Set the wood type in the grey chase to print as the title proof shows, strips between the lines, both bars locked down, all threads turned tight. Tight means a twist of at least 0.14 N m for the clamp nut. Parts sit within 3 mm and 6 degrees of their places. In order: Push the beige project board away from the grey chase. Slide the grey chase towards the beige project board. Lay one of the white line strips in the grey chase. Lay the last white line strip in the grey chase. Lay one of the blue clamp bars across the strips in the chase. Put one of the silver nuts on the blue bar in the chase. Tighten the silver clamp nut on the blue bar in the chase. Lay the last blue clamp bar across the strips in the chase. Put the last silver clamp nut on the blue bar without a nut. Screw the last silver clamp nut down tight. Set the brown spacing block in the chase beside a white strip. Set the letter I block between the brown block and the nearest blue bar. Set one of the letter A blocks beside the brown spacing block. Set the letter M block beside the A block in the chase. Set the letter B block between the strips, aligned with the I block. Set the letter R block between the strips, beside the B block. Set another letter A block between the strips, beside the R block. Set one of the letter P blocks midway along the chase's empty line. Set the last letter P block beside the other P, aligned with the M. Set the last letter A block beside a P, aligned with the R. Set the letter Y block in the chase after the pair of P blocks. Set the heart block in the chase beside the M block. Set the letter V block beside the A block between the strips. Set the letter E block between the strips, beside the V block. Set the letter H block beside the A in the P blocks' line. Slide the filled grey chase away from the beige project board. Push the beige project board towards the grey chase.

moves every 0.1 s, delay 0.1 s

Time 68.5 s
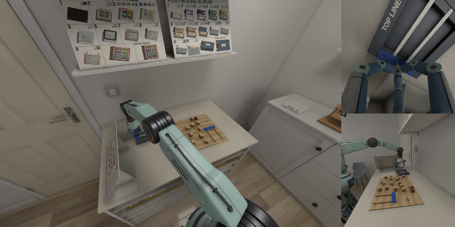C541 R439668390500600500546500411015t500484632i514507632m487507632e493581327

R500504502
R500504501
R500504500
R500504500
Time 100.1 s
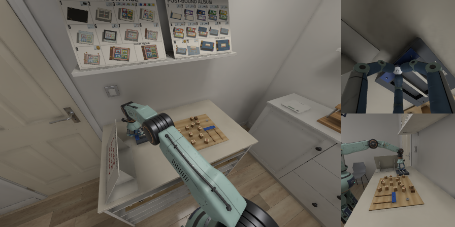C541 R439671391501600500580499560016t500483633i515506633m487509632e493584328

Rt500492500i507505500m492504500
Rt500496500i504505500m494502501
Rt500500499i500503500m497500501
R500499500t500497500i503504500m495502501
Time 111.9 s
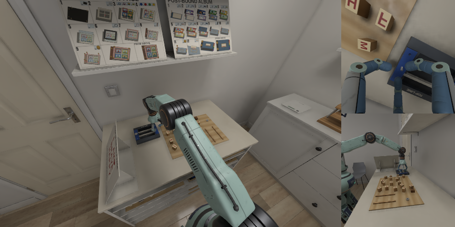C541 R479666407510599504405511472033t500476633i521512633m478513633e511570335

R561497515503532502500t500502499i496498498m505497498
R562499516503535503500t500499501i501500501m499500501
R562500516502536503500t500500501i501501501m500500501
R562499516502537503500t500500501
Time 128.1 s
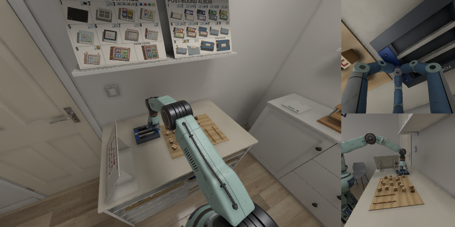C541 R474671406501600500431500572014t500484632i513507632m487508632e511574336

R502499501500555501500
R502499501500554500500
R502499501500555500500
R501499500500555500500
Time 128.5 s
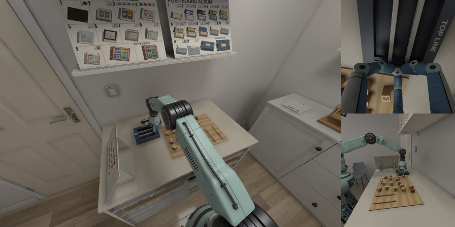C541 R474672406500600500517499599014t500483632i513507632m487507632e511573336

R501499500500554500500
R501499500500555500500
R501499500500555501500
R501499499500555501500
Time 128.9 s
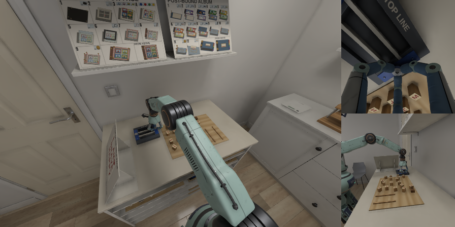C541 R474672406501600500578499562014t500483632i512507632m487507632e511573336

R501499499500554500500
R500499499499554500500
R500499499499555500500t500507496i494496495m505494495
R500499499500555500500t500502499i498498499m502498499
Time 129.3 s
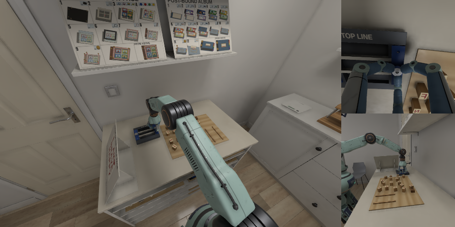C541 R474672406500600500599500484014t500483632i512507632m487507632e511573336

R500499500500547500500t500499500i501500500m499500500
R500499500500509500500t500497500i503502500m498501500
R500500500500467500500t500497499m498501499
R500500501500449500500
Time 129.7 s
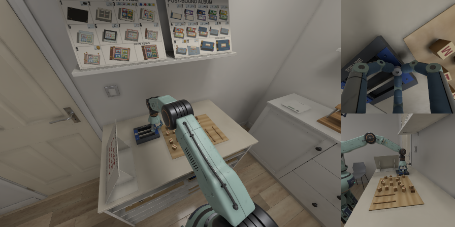C541 R474671406500600500576500435018t500481633i514508632m485508633e511573336

R500500501500446500500t500499500i502501500m498501500
R500500500501445500500
R500500500501445500500
R500500501500446500500
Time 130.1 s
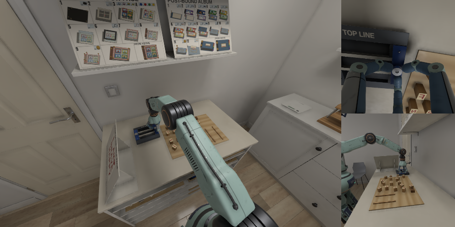C541 R474671406500600500599500511023t500479632i516509632m483509632e511573336

R500500501500445500500i501500500m500501500
R500500501500446500500
R500500500500446500500i501501501
R499500500500445500500
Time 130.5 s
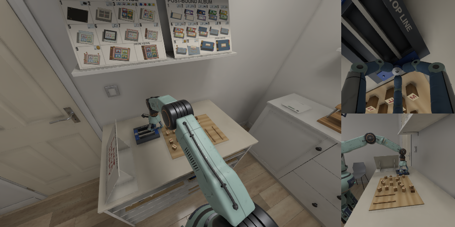C541 R474671406500600500559500581023t500479633i517509632m483510632e511573336

R499500500500445500500
R499500500500446500500
R500500500501446500500
R500500500501445500500
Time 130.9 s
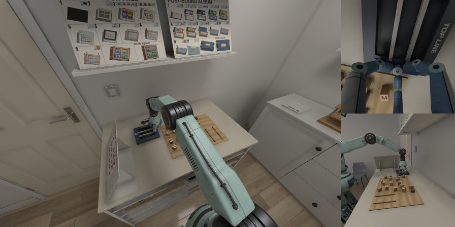C541 R474671406500600500480500598024t500479633i517510633m483510632e511573336

R499500500500445499500
R499500500500445499500
R500500499500445500500
R500500499500445500500
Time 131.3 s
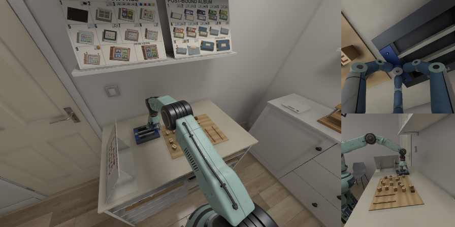C541 R474671406501600500414500551024t500479633i517510633m483510632e511574336

R500500499500446500500
R500500499500446500500
R500500499501445500500
R500500500501445500500
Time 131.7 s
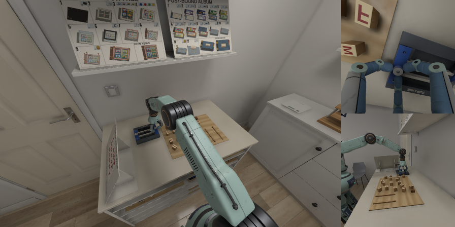C541 R474671406500600500405500470024t500479633i517510633m483510632e511573336

R500500500500445500500
R501500500500445500500
R501500500501445500500t500505500i496497500m504497500
R501500499501446500500
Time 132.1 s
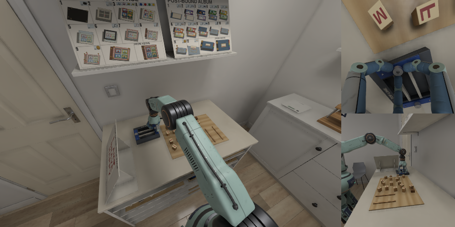C541 R474671406500600500458500409024t500479633i517510633m483510632e511573336

R500500499500450499500t500505500i495497500
R500500500500468499500t500499500i495497500m500501500
R500500500500488500500t500501499i498499499m503499499
Rt500504497i495496495m507497496
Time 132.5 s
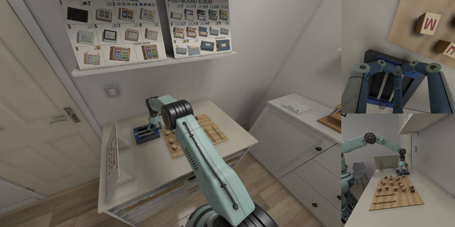C541 R474671406501600500525500403017t500483633i513508634m485508633e511573336

Rt500507496i492495493m510495494
R500500500500504500500i493495494m508495494
R500500500500524500500m507495495
R499500500500544500500t500505497
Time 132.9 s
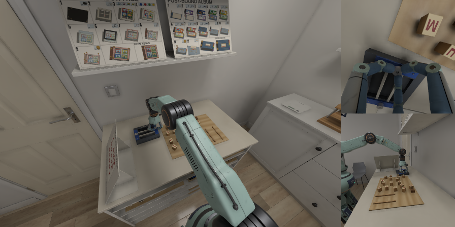C541 R474671406500600500520500402015t500483632i513507632m487508632e511572336

R499499501500553500500t500506497
R499499501500555500500t500507496i492495494m507493494
R499500501500555500500i491494493m508492493
R500499501500555500500t500507495i490494493m509492493
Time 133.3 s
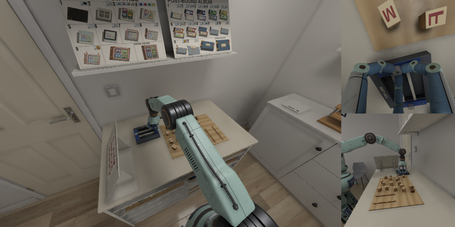C541 R474671406501600500452501412015t500484632i513507632m487509632e511573336

R500499501500554500500
R500499502500554500500
R500499502500554501500
R500499502500556501500
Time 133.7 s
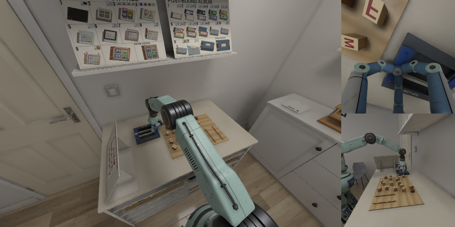C541 R474671406501600500403501476015t500484632i513507632m487508632e511573336

R501499502499554500500
R501499502499554500500m508491493
R501499501500555500500
R501499501500556500500
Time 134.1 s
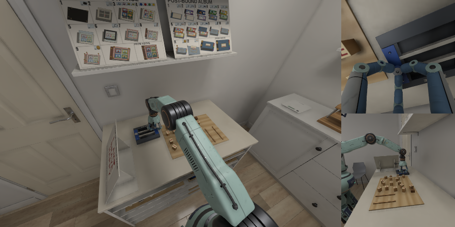C541 R474671406500600500417500555015t500483632i513507632m488508632e511574336

R502499501500554500500
R502499501500555500500
R502499500500555500500
R502499500500555501500
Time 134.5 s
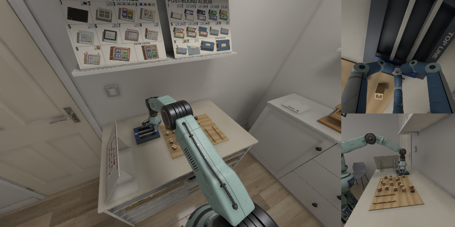C541 R474671406501600500497500600015t500483632i513507632m487508632e511574336

R502499500500554501500t500508495i490495493m507491493
R501499500500554500500
R501499500500555500500
R501499499500555500500
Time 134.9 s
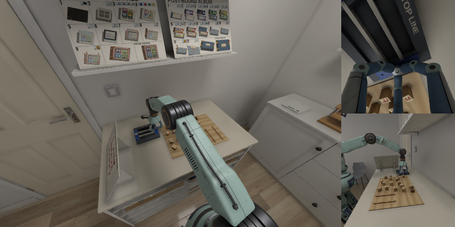C541 R474672406501600500564499577015t500483632i513507632m487507632e511573336

R501499499500555501500
R501499499500554501500
R500499499500555500500
R500499499499555500500t500506497i493496496m506494495
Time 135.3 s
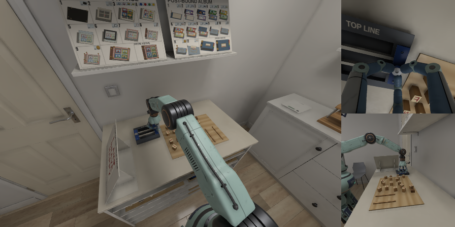C541 R474672406500600500600500505015t500483632i512507632m487507632e511573336

R500499499500554500500t500502499i498498499m502498499
R499499500500547500500t500499500i501500500m499501500
R499499500500509500500t500497500i503502500m497502500
R500500501500467500500t500497499
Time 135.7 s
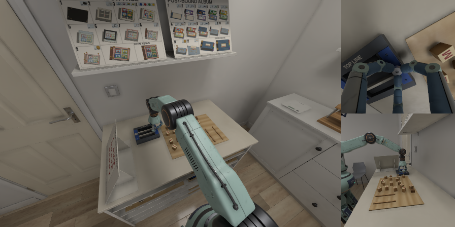C541 R474671406500600500573500431017t500482633i514507633m486508633e511573336

R500500501500449500500
R501500500500446500500i502501500m498501500
R501500500500446500500t500500501i502501500m499501500
R500500501501445500500
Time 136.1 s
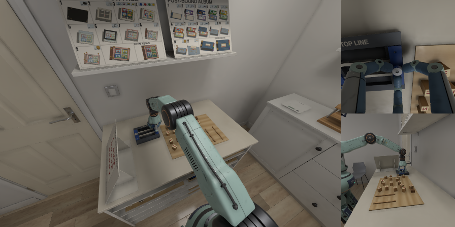C541 R474671406500600500599500489022t500479632i515509632m483509633e511573336

R500500501501445500500
R499500501500445500500
R499500500500446500500
R500500500500446500500
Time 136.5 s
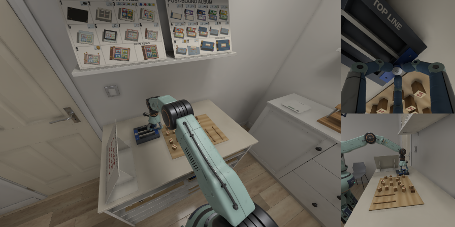C541 R474671406500600500574499567024t500479633i517510632m483510633e511573336

R500499500500446500500
R499500500500445500500
R499500500500445500500
R499500500500446500500
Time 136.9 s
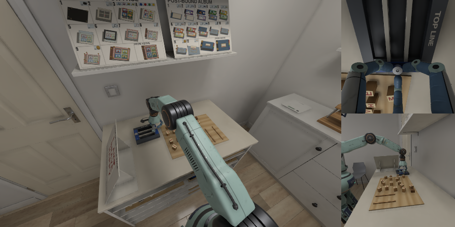C541 R474671406500600500500500600024t500479633i517510632m483510633e511573336

R500500500501445500500
R500500500501446500500
R499500500500445499500
R499500499500445499500
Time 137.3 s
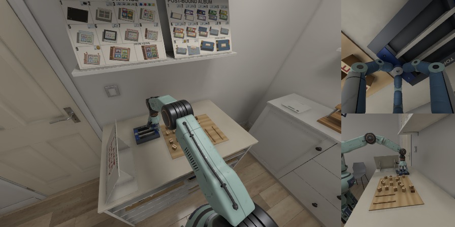C541 R474671406500600501426500568024t500479633i517510632m483510633e511573336

R500500499500445500500
R500500499500446500500
R500500499500446500500
R500500500501446500500
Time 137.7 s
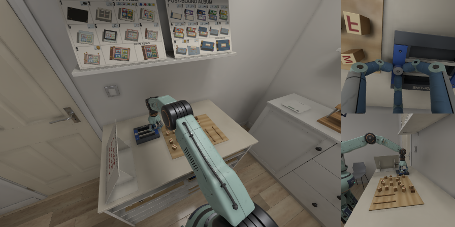C541 R474671406500600500400500491024t500479633i517510632m483510633e511573336

R501500500501445500500
R501500499500445500500
R500500499500446500500
R500500500500446500500t500506500i496498500m505498500
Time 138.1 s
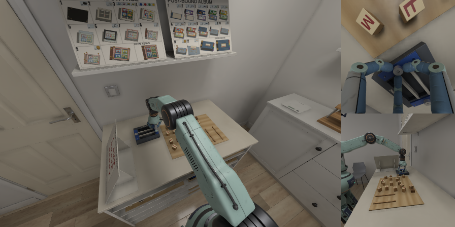C541 R474671406500600500440500420024t500479633i517510632m483510633e511573336

R501500500501445500500
R501500500501449500500i496498500m505497500
R500500500500469500500t500499499i496497500m500500499
R500501500500490500500t500503498i497498498m504497497
